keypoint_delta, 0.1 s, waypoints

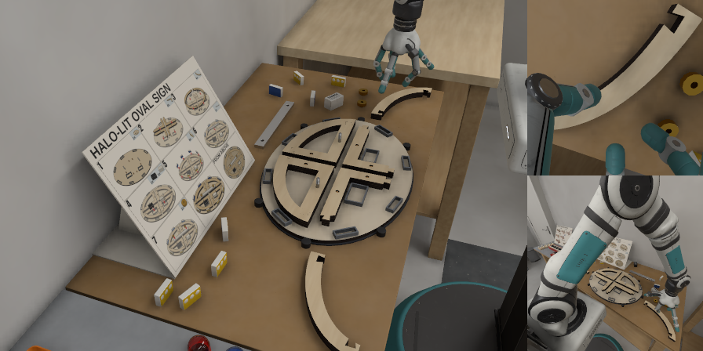R 377 705 1399, -1 100 -1, -66 0 75, 49, tips 0 -33 147, 113 -36 129, 19 26 147, -19 26 146, -113 -36 129. Base. Camera 786, 0 60 80, 100 1 0

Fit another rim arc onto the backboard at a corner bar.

R509536510501500501503500502t500500500i500500500m501502500r500500500l500500500 B500500500
